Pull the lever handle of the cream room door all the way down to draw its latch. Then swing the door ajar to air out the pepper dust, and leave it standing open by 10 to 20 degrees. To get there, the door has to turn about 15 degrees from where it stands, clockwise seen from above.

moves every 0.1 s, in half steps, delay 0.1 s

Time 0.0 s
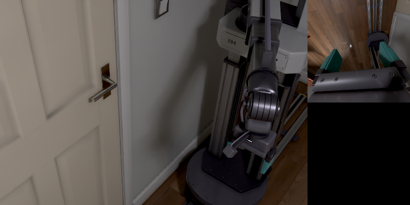C542 R569704423500600500422500562094e575655447

hold
R485500512503498504500
R463500533507496513496
R437498553512494520500
R420494567518494527497
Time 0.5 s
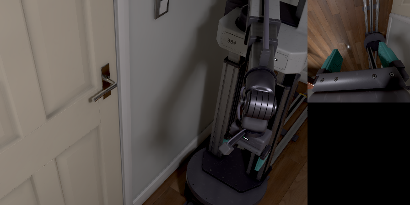C542 R565704427495600503421494561090e573655449

R410490575520492531500
R407486576520490531497
R405482575520490531500
R402478576519492532500
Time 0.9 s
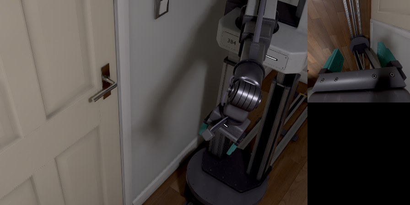C542 R547702441476596514421472554085e567655457

R405474575519492532500
R406470573521490533495
R407466571521490533500
R408464569521490533497
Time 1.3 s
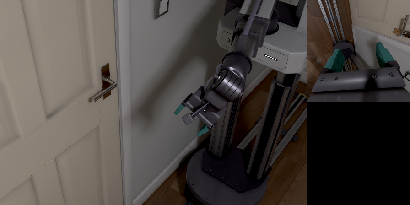C542 R528697455455586524426449544080e561655466

R408460569521492533500
R407456567521490533500
R411452564521490533500
R412448562522490536495
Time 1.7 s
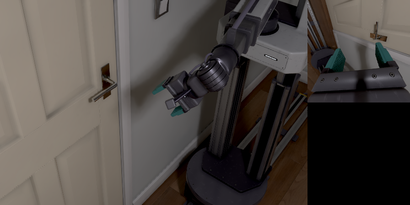C542 R510690469436571531437429532077e554655475

R414444562522490536500
R418442559522490536500
R421442556521490533500
R423440553521490533495
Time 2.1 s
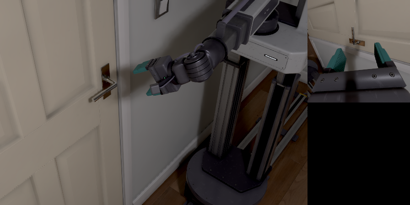C542 R494680480420549535453413517072e547655483

R427436550522490536500
R431434547522490536497
R434434545522490536500
R438434542521490533500
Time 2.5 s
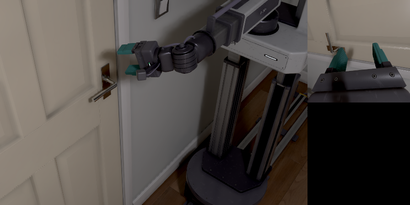C542 R480668490410525535473404501064e540655492

R445438537519492532500
R455446531517492529500
R471462521512494520500
R486480509
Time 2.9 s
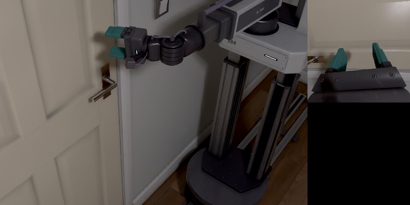C542 R469657497405503531493401488064e534655499

hold
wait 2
R500500500
R500504500
R500514500e500514500
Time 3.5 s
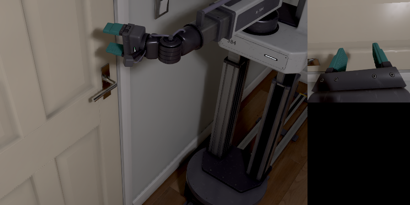C542 R469656498405500531495401487064e533655501

R500524500e500526500
R500534500e500536500
R500544500e500542500
R500552500e500548500
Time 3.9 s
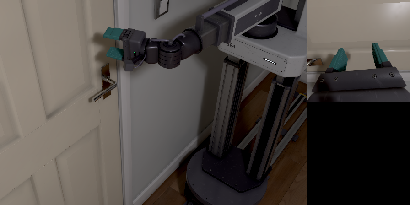C542 R469661498405500531495401487064e533659501

R500560500e500550500
R500562500e500550500
R500560500e500548500
R500554500e500548500
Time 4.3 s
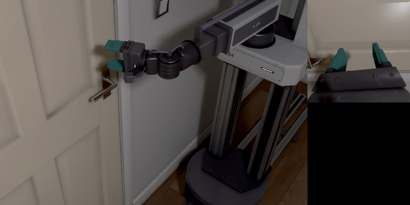C542 R469671498405502530494401487064e533669501

R500556500e500548500
R500556500e500548500
R500554500e500548500
R500554500e500548500
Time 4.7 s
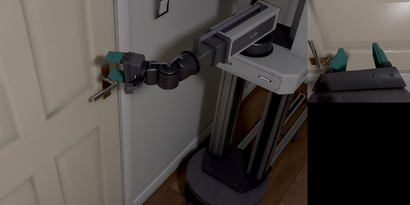C542 R469682498405502530494401487064e533679501

R500554500e500548500
R500554500e500548500
R500556500e500548500
R500554500e500548500
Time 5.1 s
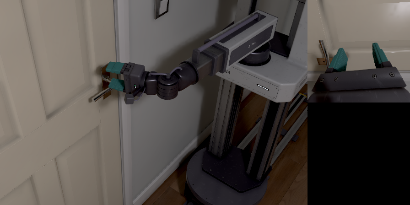C542 R469691498405502530494401487064e533689501

R500554500e500548500
R500556500e500548500
R500554500e500548500
R500554500e500548500
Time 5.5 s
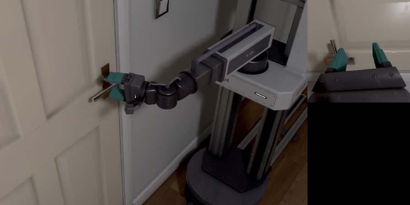C542 R469701498405502530494401487064e533699501

R500556500e500548500
R500556500e500548500
R500554500e500548500
R500554500e500548500
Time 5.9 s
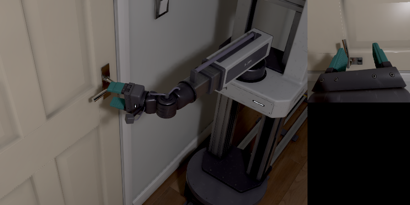C542 R469711498405502530494401487064e533709501

R500550500e500548500
R500544500e500548500
R500534500e500540500
R500522500e500524500
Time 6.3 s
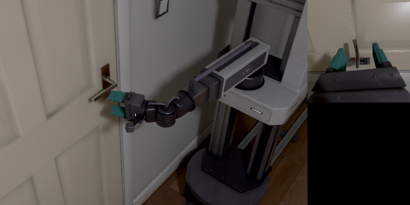C542 R469721498405500531495401487064e533719501

Re500510500
R500502500
hold
hold
R486500511500500500494
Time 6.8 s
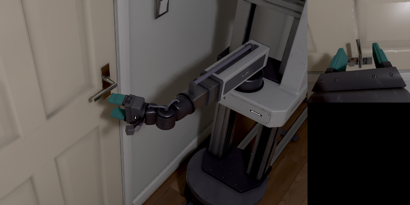C542 R469722498405500531495401487064e533722501

R469500525502500501484
R454500537
R449500541503498499477
R449500541
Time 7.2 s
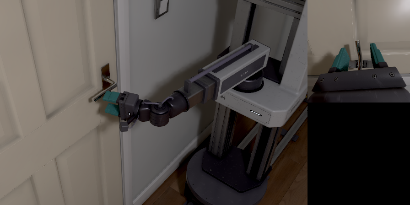C542 R462722503405500530495401486050e528722504

R453500539503500499491
R462500530
R473500522502500501464
R486500513
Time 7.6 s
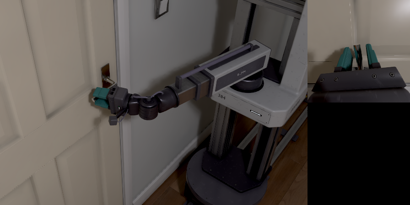C542 R453722510405500530495401484032e521722510

R495500506
hold
hold
R499510502509500491500
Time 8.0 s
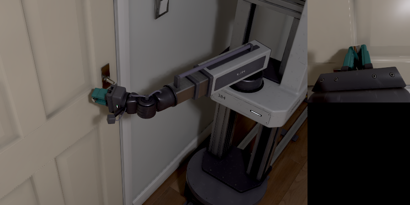C542 R452722511405500530495401484016e519722511

R499522502519500481500
R501532503526502471500
R503540506531502466500
R504542509532504465500
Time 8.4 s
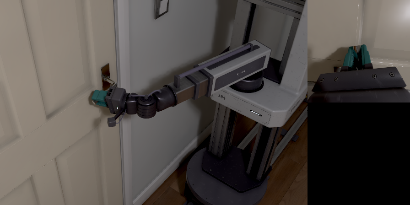C542 R452726511405507530485404475016e519722511

R508542511533506463500
R509540514532508465500
R510538516532510465500
R511536517529510465500
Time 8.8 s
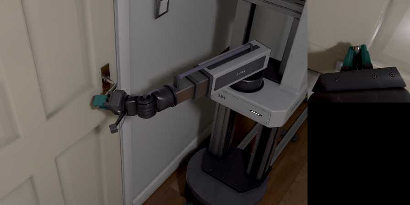C542 R454732512408521534466416458016e519722511

R513532518528512467500
R511526517524512472500
R511520514518510478500
R506512510512508486500
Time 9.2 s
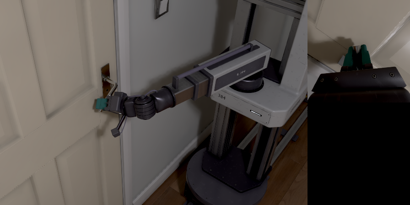C542 R456737515415531542449431448016e518722510

hold
hold
R510504498
R519504490504506497500
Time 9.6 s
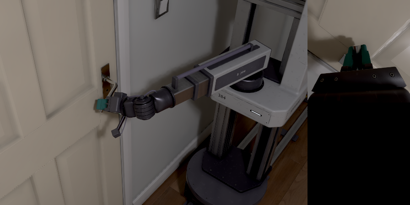C542 R456738515416533543447433448016e517722509

R533502476504510497500
R540502467504512497500
R543498457500510504500
R540490449494508512500
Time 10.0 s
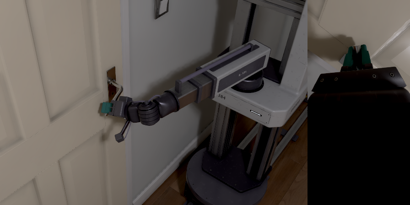C542 R462738510419532549444433451016e520722504

R537482442486506522500
R531474440480504530500
R526470441478502534500
R524466445477502535500
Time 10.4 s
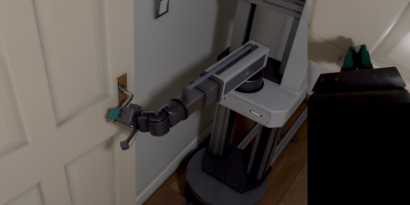C542 R469735499417524550453421460016e526723494

R524466449477504535500
R523464451479504536500
R524464454479504536500
R522464457480504535500
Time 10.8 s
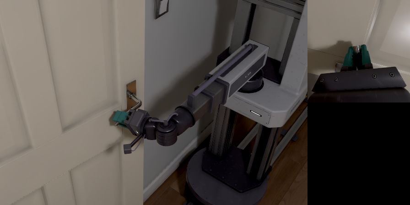C542 R474728489414512550472408473016e531723485

R521470464483506529500
R517476471488504523500
R514484478494504517500
R510488485496502512514
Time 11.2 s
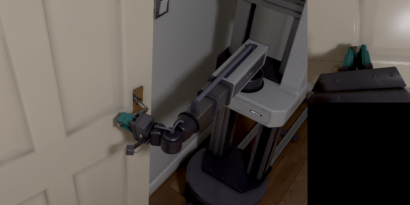C542 R478724482415502553487402484016e534722477

R507492490498500508500
R503494495497500505500
hold
hold
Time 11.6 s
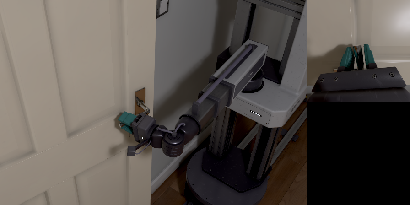C542 R479723480416500554491401486030e535723475

hold
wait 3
R513498484500500500540
R526498466500500500540
R543498443500500500540
